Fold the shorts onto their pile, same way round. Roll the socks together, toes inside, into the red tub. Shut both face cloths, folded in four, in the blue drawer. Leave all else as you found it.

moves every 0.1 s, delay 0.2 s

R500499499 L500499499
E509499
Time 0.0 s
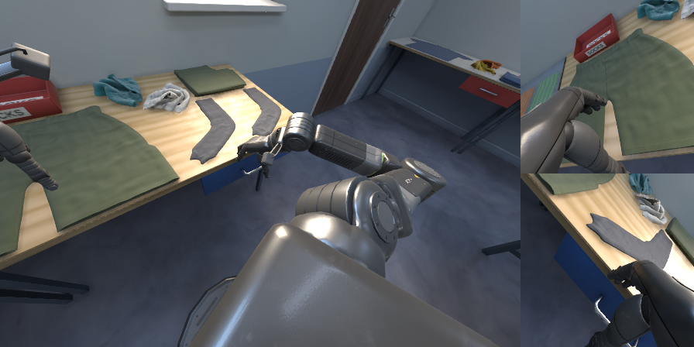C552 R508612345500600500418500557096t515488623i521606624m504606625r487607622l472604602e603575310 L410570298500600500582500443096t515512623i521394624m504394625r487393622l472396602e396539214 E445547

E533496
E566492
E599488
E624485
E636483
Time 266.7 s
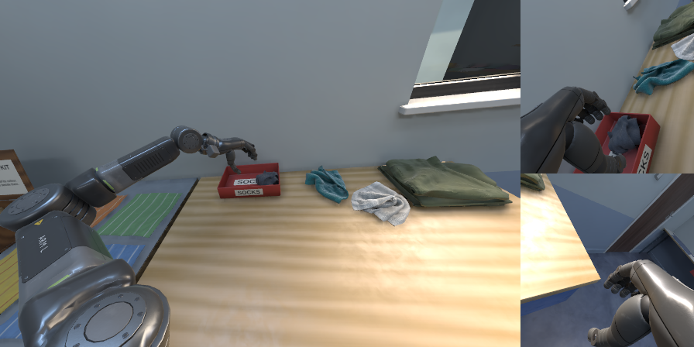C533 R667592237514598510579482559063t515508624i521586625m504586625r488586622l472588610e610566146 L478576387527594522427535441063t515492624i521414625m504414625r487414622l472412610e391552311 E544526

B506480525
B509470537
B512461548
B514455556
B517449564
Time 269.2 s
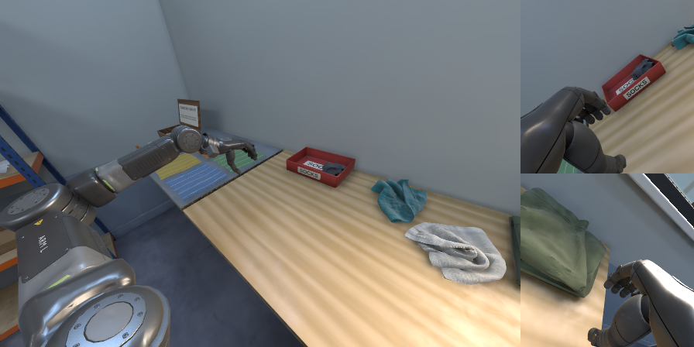C533 R667592237514598510579482559063t515508624i521586625m504586625r488586622l472588610e610566147 L478575387527594522427535441063t515492624i521414625m504414625r487414622l472412610e391552311 E544526

E429517
E399524
E381529
E381529
E400524
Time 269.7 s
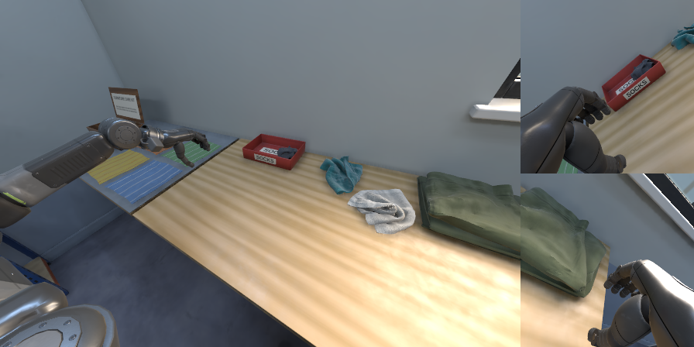C539 R656589287510598514557482580063t515508624i521586625m504586625r488586622l472588610e629563184 L431573373519594529448535422063t515492624i521414625m504414625r487414622l472412610e371549275 E526530

E433516
hold
hold
hold
hold
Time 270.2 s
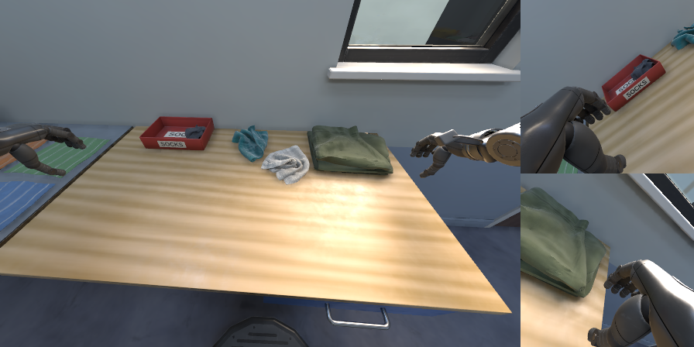C545 R618587347504598517519482596063t515508624i521586625m504586625r488586622l472588610e635561242 L377570333506594534485535407063t515492624i521414625m504414625r487414622l472412610e363547219 E502536

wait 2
R487497503499498500500t500501500i500499500m500499500r500499500 L520500507498500500500t500498500i500502500m500501500r500501500
R474494507498497500500t500505500i500495500m500495500r500495500l500496500 L540501515496500501500t500495500i500505500m500505500r500505500l500503500
R467493510498496500500 L553502520495500501500i500505500
R468494510498496500500i500498500m500499500l500496499 L551502520495500501500t500495500i500502500m500501500l500504499
R468493509498496500500t500512499i500495500m500497500 L551501518496500501500t501488500i500506500m500502500
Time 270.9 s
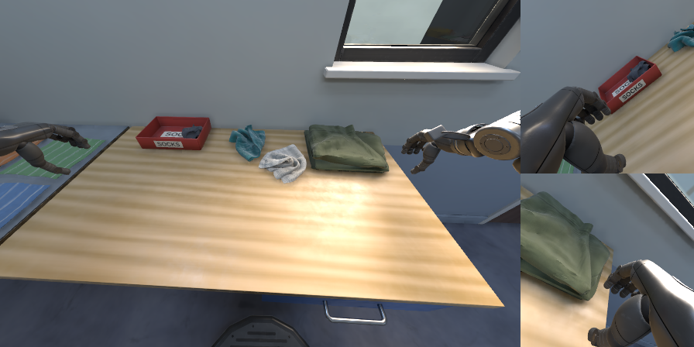C545 R612585349503599516516483597060t515509624i521584625m504584625r488585622l472587610e634562247 L384571335505595532485532406059t515490624i521416625m504416625r487415622l472413610e362549223 E501536

R467493508498496500500t500501500i500499500m500499500 L551501517496500501500t500498500i500502500m500501500
R468493508498496500500t500508499i500494499m500496499 L551501517495500501500t500502500i500501500
R468493508498496501500t499495500i500501500m499500500 L551501518495500501500i500498500e516512552
R468493509498496501500m500501500 L551501519495500500500
R468493508498496500500 L550501518496500501500
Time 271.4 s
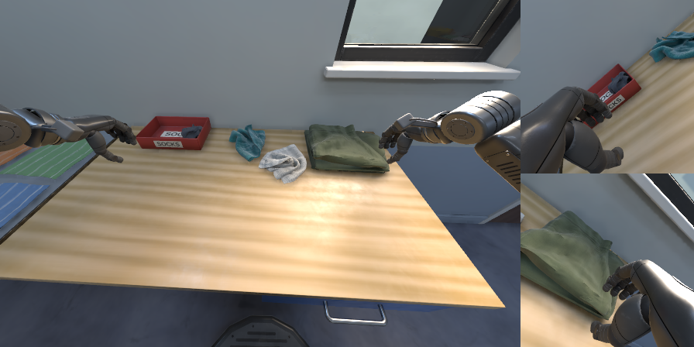C546 R595583354502599513509487599047t515517624i521579625m504580625r488581622l472583609e628564259 L410572344503597523485524404048t515483624i521421625m504419625r487419622l472417609e365558247 E501536

R467492508498496500500e484497525 L551502517496500501500
R467493508498496500500e484496524 L551502517495500501500
R467493508498496500500e482496524 L551501518495500501500
R467493508498496500500 L551501518496501501500
R468493508498496501500 L550501517496501500500
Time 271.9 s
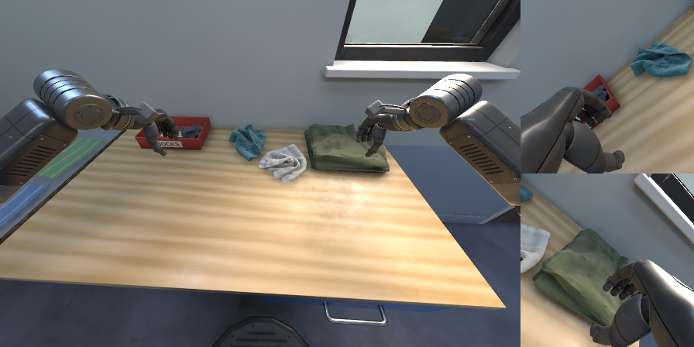C546 R578579358501600509503491600052t515514624i521580625m504581625r488581622l472583609e621564271 L436574354502599515485515402052t515487624i521420625m504419625r487419622l472417609e379561273 E501536

R467493508498496501500 L550502517495500500500
R468493508498496500500 L550502518496500501500
R469492508498496500500 L548501516496500501500
R480495505 L530500510
L511499503
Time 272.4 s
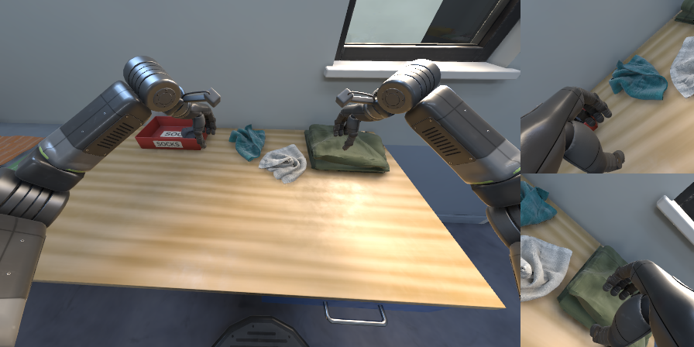C546 R561577363500600505495495600052t515513624i521580625m504581625r488581622l472583609e610562282 L462575363501600506484506401052t515487624i521420625m504419625r487419622l472417609e400560292 E501536

hold
hold
hold
hold
R500499499
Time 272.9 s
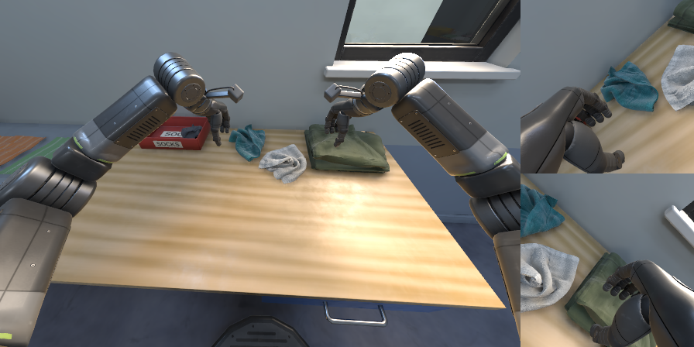C546 R556575364500600504493496600052t515513624i521580625m504581625r488581622l472583609e607562286 L470576366500600504484504401052t515487624i521420625m504419625r487419622l472417609e407559297 E501536

L498499499e498497499
hold
hold
hold
hold
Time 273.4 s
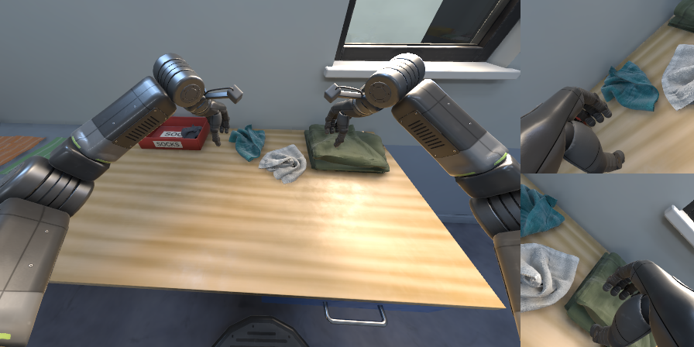C546 R556576364500600504493496600052t515513624i521580625m504581625r488581622l472583609e607562285 L469576366500600504484504401052t515487624i521420625m504419625r487419622l472417609e406559296 E501536

B502496500
B507485500
B514471500
B518463501
B518463501
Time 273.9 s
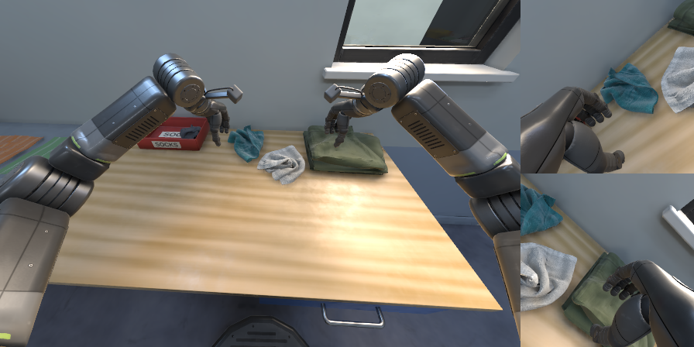C545 R556575365500600504493496600052t515513624i521580625m504581625r488581622l472583609e607562286 L470576366501600504485504401052t515487624i521420625m504419625r487419622l472417609e407559297 E501536

B514471500
L495497496 B507486500
hold
hold
hold
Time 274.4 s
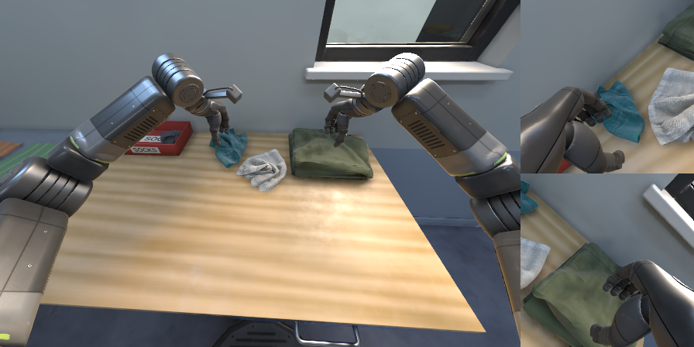C546 R555576364499600503493497600052t515513624i521580625m504581625r488581622l472583609e604561284 L468576365500600504484503401052t515487624i521420625m504419625r487419622l472417609e403558295 E501536

hold
hold
hold
hold
hold
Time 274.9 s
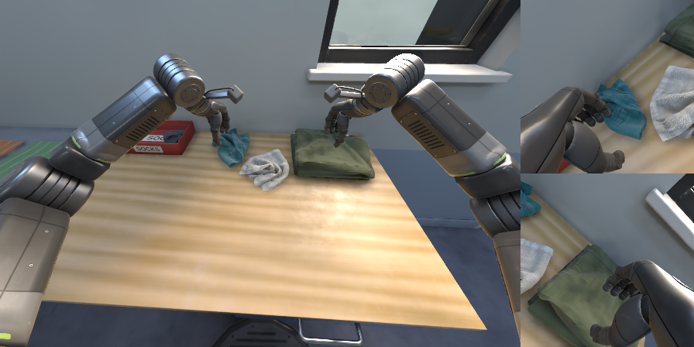C546 R556576364499600503493497600052t515513624i521580625m504581625r488581622l472583609e606562285 L469576366500600504484504401052t515487624i521420625m504419625r487419622l472417609e406559296 E501536

hold
hold
L504504500500492500500t500496500i500504500m500504500r500505500l500505500
L508510500500485500500t500493500i500503500m500502500
L510513499500481500500t500498500i500502500r500502500
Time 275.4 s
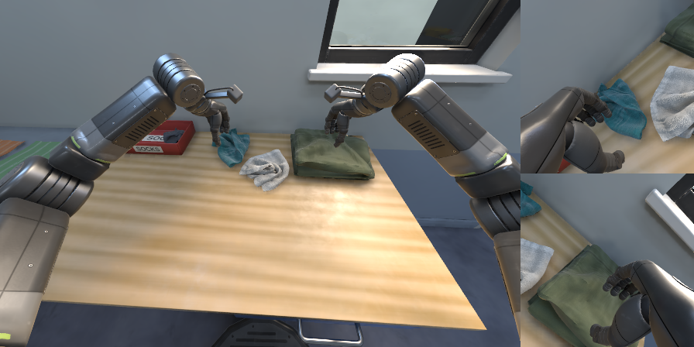C546 R556576364500600504493496600052t515513624i521580625m504581625r488581622l472583609e607562286 L470576366500600504488504401051t515486624i521421625m504420625r487420622l472418609e407559297 E501536

L509513499499481500500t500496500i500502500m500501500r500501500
L510512500499481500500t501489498i500507499m500504499
L509513500499481500500t500498500i500501500m500501500
L509513500500481500500t500503500m500501500
L509513500500481500500
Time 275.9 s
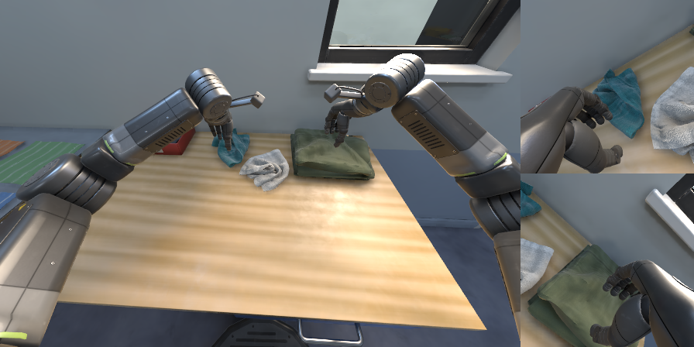C546 R556576364500600504493496600052t515513624i521580625m504581625r488581622l472583609e607562286 L474583366500600502518503402036t515477623i521427625m504424625r487423622l472422609e414560300 E501536

L509512500500481500500
L509512500499481499500e524501506
L509512500499481499500
L509512500499481500500
L509513499500481500500e526498505
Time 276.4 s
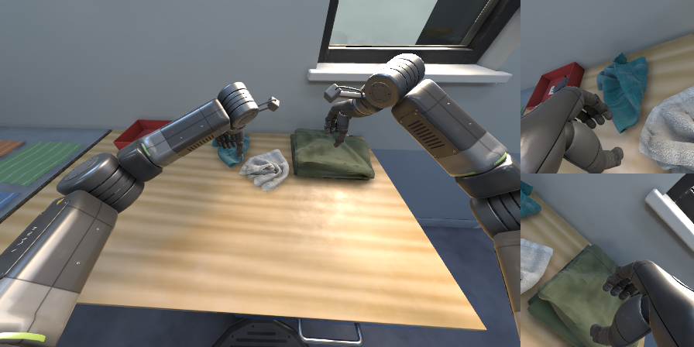C546 R556576364500600504493496600052t515513624i521580625m504581625r488581622l472583609e606562285 L479590367500600501550501414043t515482624i521424625m504424625r487423622l472422609e425562303 E501536

L509513499500481500500e525494504
L509512500500481500500e525492503
L508511500499482500500e526493502
L505507500500488500500e517496501
L501501499
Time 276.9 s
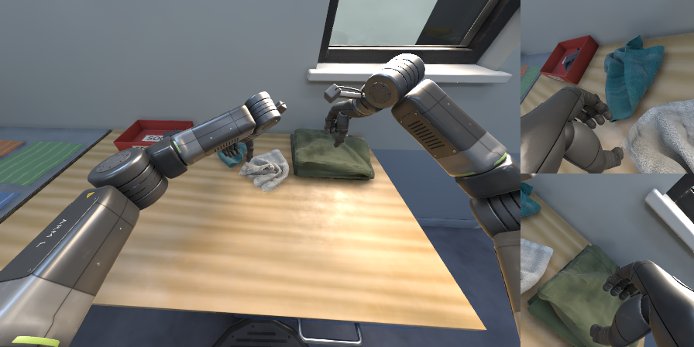C546 R556576364500600504493496600052t515513624i521580625m504581625r488581622l472583609e606562285 L484597367500600500576501436043t515482624i521424625m504424625r487423622l472422609e438561305 E501536

hold
hold
hold
L498510501500499500500t500498500i500501500r500501500e502501500
L497521504500498500500t500493500i500503500m500501500e503502500
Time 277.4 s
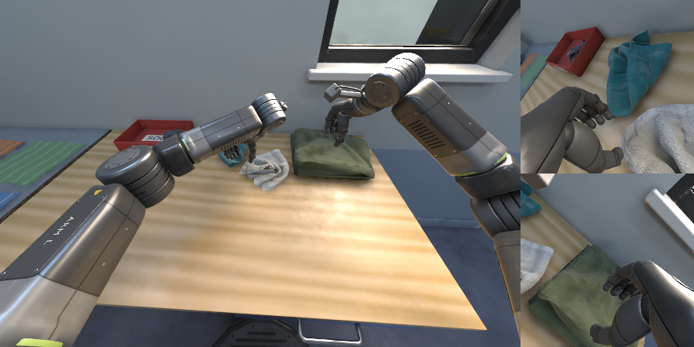C546 R556576364500600504493496600052t515513624i521580625m504581625r488581622l472583609e606561285 L485598367500600500581501441043t515482624i521424625m504424625r487423622l472422609e442560306 E501536

L496526505500497499500t500498500i500501500m500500501e504507500
L496525504500496499500t500501500m500501500e506510499
L498520502
L499514500i500499500
L499511499
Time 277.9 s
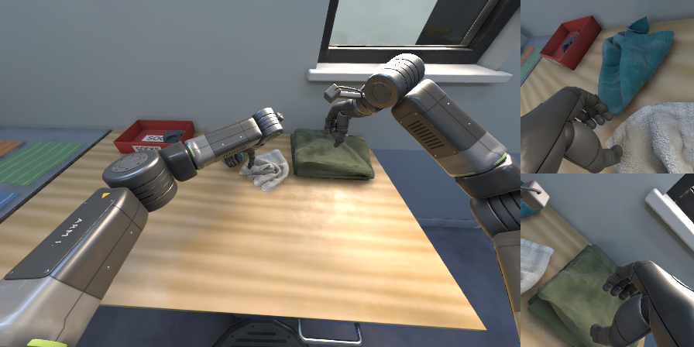C546 R556576364500600504493496600052t515513624i521580625m504581625r488581622l472583609e606562285 L484609369500600500584500445040t515480624i521426625m504424625r487424622l472422609e443562305 E501536

L498510499t500498500i500502500m500502500r500503500l500503500
L499506499t500497500m500501500r500506500l500506500
L500504498t501488499i500506499m500502500
L500504498t500497500i500503500m500504500r500503500
L500504498t501497500i500504500r500503500l500504500
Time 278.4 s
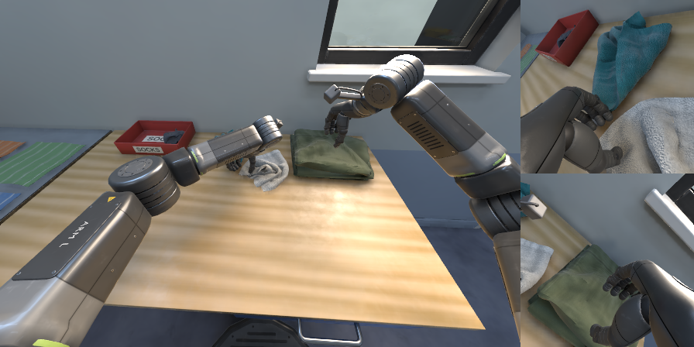C545 R556576365499600504493496600052t515513624i521580625m504581625r488581622l472583609e606562286 L484613370501600500584500445039t515481624i521427625m504426625r488428622l472426609e443565305 E501536

Lt501503501i500503501m500504501
L500504498t501496500i500502500m500501500r500504500l500504500
Lt502482496i500508498m500504499l500503500
L501504497t504468490i499515495m500508497r500504500l500503500
L500503497t504467488i499516495m500509497
